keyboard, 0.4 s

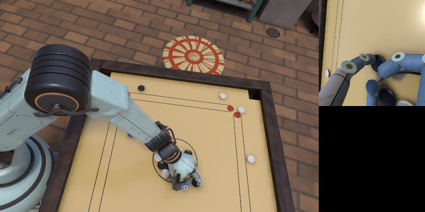R 201 783 139, 63 65 -42, -54 76 36, 10, tips 0 -1 147, 17 9 109, -16 10 108. Base. Camera 800, 7 87 49, 100 -8 0

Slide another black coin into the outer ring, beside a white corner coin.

> a57 w16 q2
